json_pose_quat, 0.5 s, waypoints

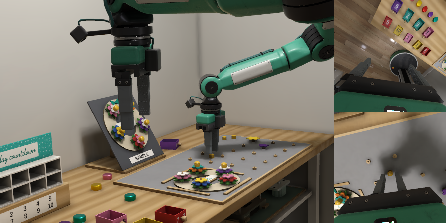R 430 -444 40, 0 0 -100, -42 -91 0, 29. L 467 362 310, 0 0 -100, 0 -100 0, 110. Base. Camera 236 1246 483, 19 -96 -18, -98 -19 -4
{"right": {"position": [0.430, -0.444, 0.040], "rotation": [0.002, 0.977, -0.213, 0.001], "gripper": 0.029}, "left": {"position": [0.467, 0.362, 0.310], "rotation": [0.001, 1.000, 0.000, -0.001], "gripper": 0.110}, "base": [0.000, 0.000, 0.000]}

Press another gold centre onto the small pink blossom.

{"right": {"position": [0.430, -0.444, 0.027]}}
